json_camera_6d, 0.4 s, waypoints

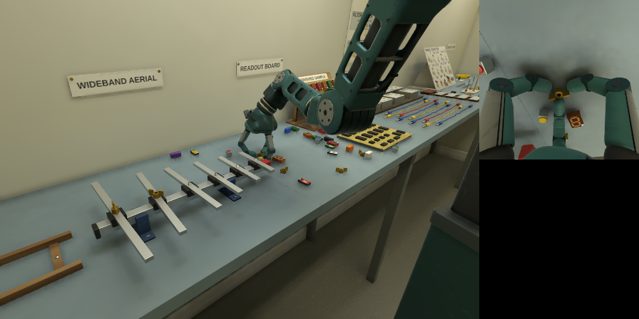R 66 -9 866, 0 90 43, 100 2 -4, 27, tips 0 -22 136, 19 11 137, -19 11 137. Base. Camera 368, 0 -90 -44
{"arm": {"position": [0.066, -0.009, 0.866], "rotation": [0.046, -0.434, 0.900, 0.999, 0.020, -0.041], "gripper": 0.027, "thumb": [0.000, -0.022, 0.136], "index": [0.019, 0.011, 0.137], "middle": [-0.019, 0.011, 0.137]}, "base": [0.000, 0.000, 0.000]}

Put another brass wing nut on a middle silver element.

{"arm": {"position": [0.066, -0.009, 0.866], "rotation": [0.046, -0.434, 0.900, 0.999, 0.020, -0.041], "gripper": 0.013, "thumb": [0.000, -0.017, 0.137], "index": [0.012, 0.007, 0.137], "middle": [-0.011, 0.006, 0.137]}, "base": [0.000, 0.000, 0.000]}
